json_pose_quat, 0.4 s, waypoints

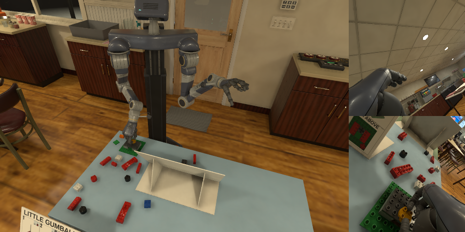R 320 -163 33, 2 -1 -100, 91 -40 2, 8, tips 18 31 106, 18 63 107, 6 44 64, -10 43 56, -22 42 51. L 464 390 449, 90 24 -37, -36 -10 -93, 96, tips 15 12 123, 21 -106 124, 4 -106 125, -13 -107 122, -28 -104 102. Base. Camera 1244 -9 955, -78 10 -61, 10 99 3
{"right": {"position": [0.320, -0.163, 0.033], "rotation": [0.007, 0.838, 0.546, 0.005], "gripper": 0.008, "thumb": [0.018, 0.031, 0.106], "index": [0.018, 0.063, 0.107], "middle": [0.006, 0.044, 0.064], "ring": [-0.010, 0.043, 0.056], "little": [-0.022, 0.042, 0.051]}, "left": {"position": [0.464, 0.390, 0.449], "rotation": [0.445, -0.657, 0.504, -0.340], "gripper": 0.096, "thumb": [0.015, 0.012, 0.123], "index": [0.021, -0.106, 0.124], "middle": [0.004, -0.106, 0.125], "ring": [-0.013, -0.107, 0.122], "little": [-0.028, -0.104, 0.102]}, "base": [0.000, 0.000, 0.000]}

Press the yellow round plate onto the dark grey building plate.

{"right": {"position": [0.318, -0.163, 0.028], "rotation": [0.006, 0.838, 0.546, -0.003], "gripper": 0.000, "thumb": [0.018, 0.035, 0.104], "index": [0.019, 0.058, 0.106], "middle": [0.006, 0.045, 0.063], "ring": [-0.010, 0.043, 0.057], "little": [-0.021, 0.042, 0.051]}, "left": {"position": [0.465, 0.390, 0.449], "rotation": [0.445, -0.658, 0.505, -0.339]}}
